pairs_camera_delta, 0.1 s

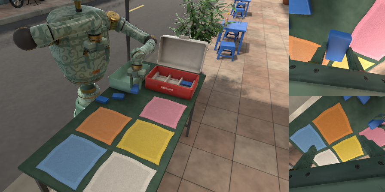R -241 -176 1022, -2 81 59, 69 -42 60, 110. L -56 -60 1282, -7 91 41, 96 17 -22, 50. Base. Camera 854, 2 -81 -59

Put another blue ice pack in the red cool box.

R: position x=+0 y=+0 z=+0 | L: position x=+28 y=-13 z=+15 rotation rx=+0.2 ry=-6.9 rz=-5.0 grip=-6 | base forward=+0 left=+0 turn_left=+0.0
